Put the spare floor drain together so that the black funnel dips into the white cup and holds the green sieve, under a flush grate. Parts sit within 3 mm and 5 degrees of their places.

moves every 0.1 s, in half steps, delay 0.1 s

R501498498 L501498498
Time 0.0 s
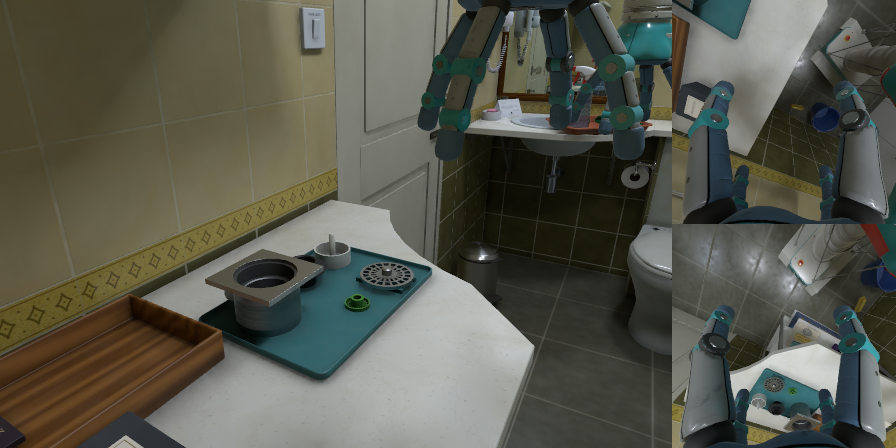C522 R601532415500600500425500434126t500427623i572500623m500572623r428500623e671491432 L530517331501600500575500566126t500573623i573500623m500427623r427500623e558498273

B502500495
B509500484
B517499466
L498498506 B524498450
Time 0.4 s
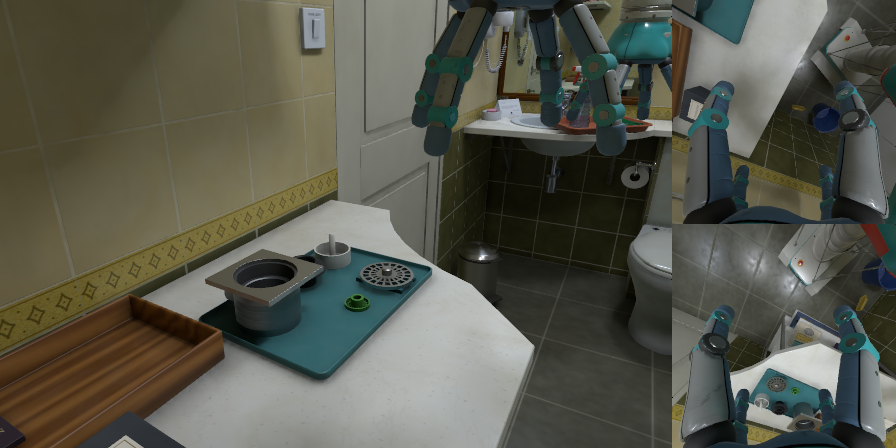C522 R602531420500600500422500438126t500427623i572500623m500572623r428500623e672491435 L527517339501600500578499562126t500573623i573500623m500427623r427500623e552498281

R500500507 L500498507 B530498440
B534496437
R502498501 L500498503 B535495438
B533493445
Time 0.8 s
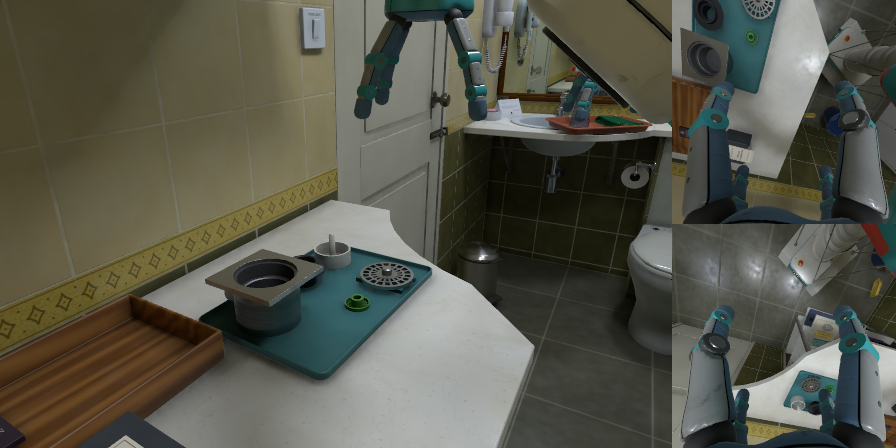C522 R612532445500600500410500456126t500427623i572500623m500572623r428500623e683491444 L521517383501600499590499544126t500573623i573500623m500427623r427500623e533498320

B530492459
B525490476
L499498494 B518488491
R499496494 L500496490 B510487506
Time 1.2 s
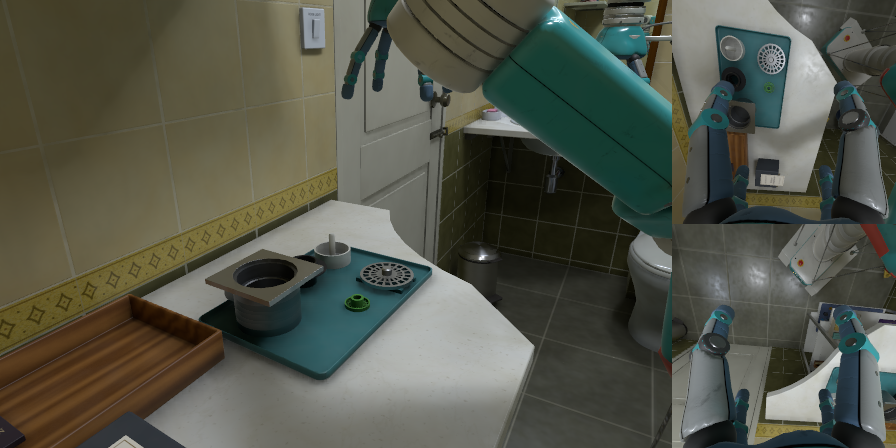C522 R620532462500600499405500470126t500427623i572500623m500572623r428500623e690491449 L520517413501600499595500530126t500573623i573500623m500427623r427500623e524498349

hold
hold
hold
hold
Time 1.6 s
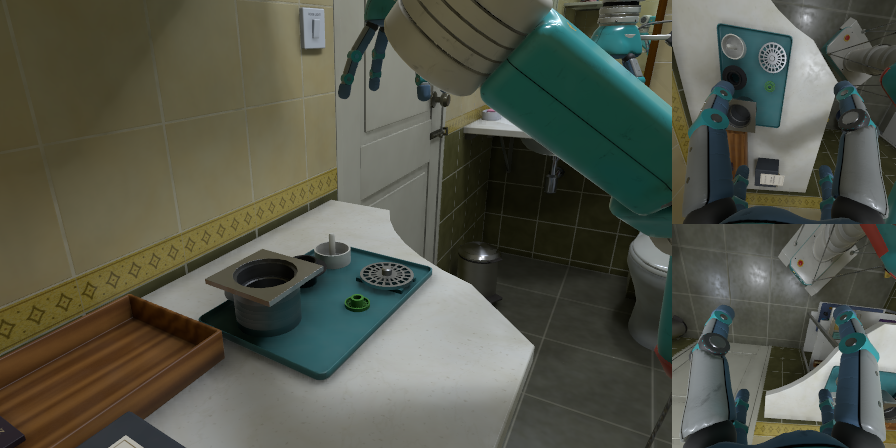C522 R618531461500600500405500468126t500427623i572500623m500572623r428500623e688491451 L520517409501600499595500532126t500573623i573500623m500427623r427500623e524498346

hold
hold
hold
hold
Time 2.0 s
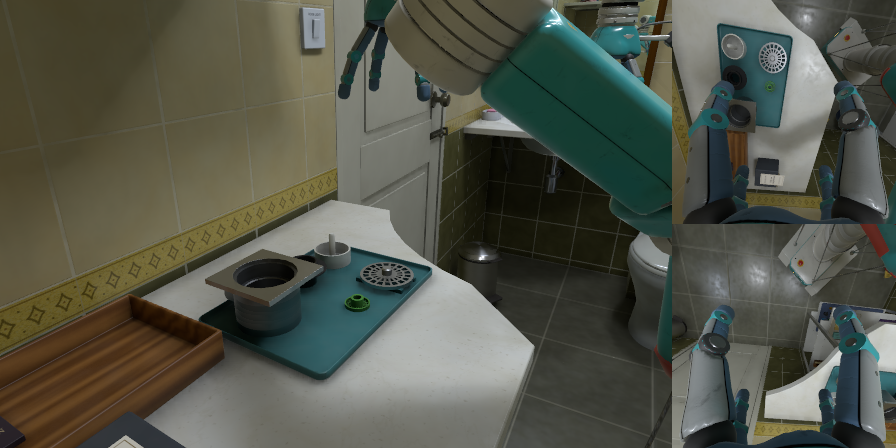C522 R618532461500600500405500467126t500427623i572500623m500572623r428500623e688491451 L519517409501600499595500533126t500573623i573500623m500427623r427500623e524498346

L500498500
Lt500498500i498500500m500502500r502500500 B500500500
L498506503t500490500i490500500m500510500r510500500
L492516511t500488500i488500500m500512500r512500500e493510510
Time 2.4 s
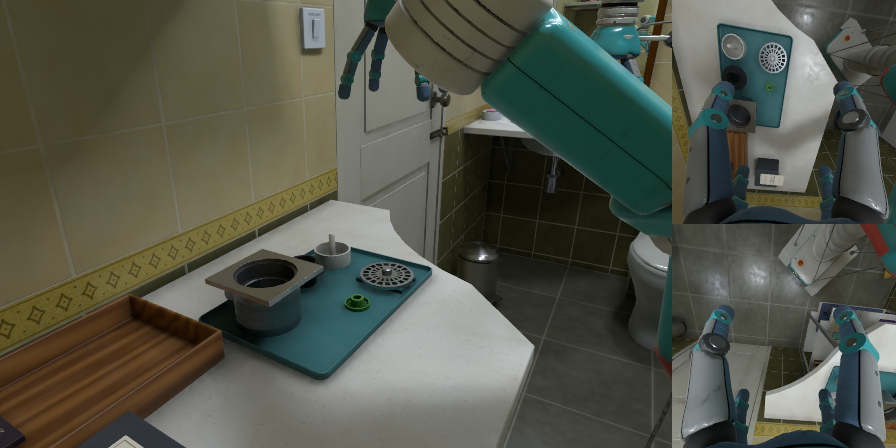C522 R618532461500600500405500467126t500427623i572500623m500572623r428500623e688491451 L519517409501600499595500533126t500570623i570500623m500430623r430500624e524498346

L483534527t500489500i489500500m500511500r511500500e487516518
L477550540t500492500i489500500m500511500r511500500e484520526
L474560547t500494500i489500500m500511500r511500500e486520530
L470568552t500495500i489500500m500511500r511500500
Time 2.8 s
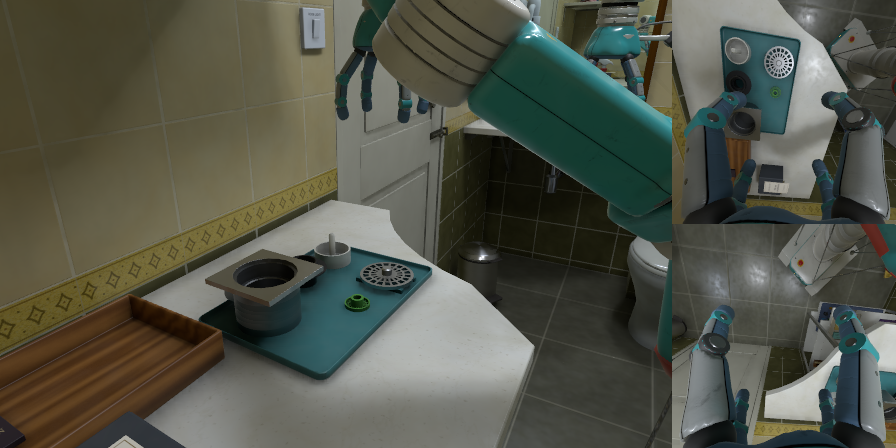C522 R617532461500600500405500467126t500427623i572500623m500572623r428500623e688491451 L514528418501600499595499533099t500557624i555500624m500445624r445500624e521502351

L468572556t500495500i489500500m500511500r511500500
L468572556t500494500i489500500m500511500r511500500
L468572556t500493500i489500500m500511500r511500500
L468572556t500492500i488500500m500512500r512500500
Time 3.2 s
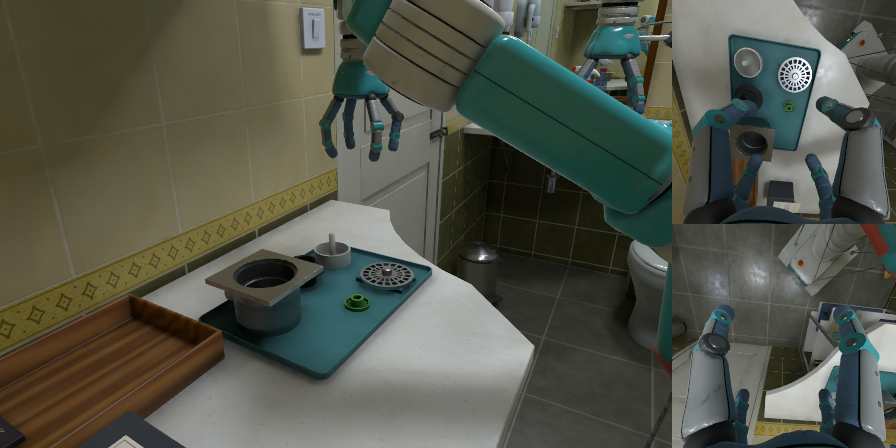C522 R617532461500600500405500467126t500427623i572500623m500572623r428500623e688491451 L507545431501600499594500533080t500550624i543500624m500457624r457500624e520504361

L468572556502500501500t500491500i488500500m500512500r512500500
L469572554t500491500i488500500m500512500r512500500
L471574551t500489500i487500500m500513500r513500500e504516557
L472576549t500488500i489500500m500511500r511500500
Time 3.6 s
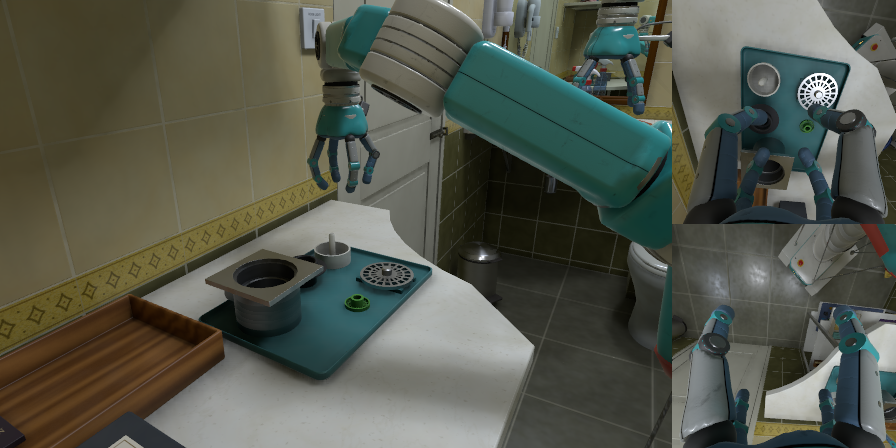C522 R617532461500600500405500467126t500427623i572500623m500572623r428500623e688491451 L500561443500600499594500533056t500539624i530500624m500470624r470500624e520507373

L477574540t500487500i494500500m500506500r506500500
L483572527t500487499i496500499m500504499r504500499
L491556516t500494498i489500496m500510496r510500496
L498538506t500499500i498500500m500502500r502500500
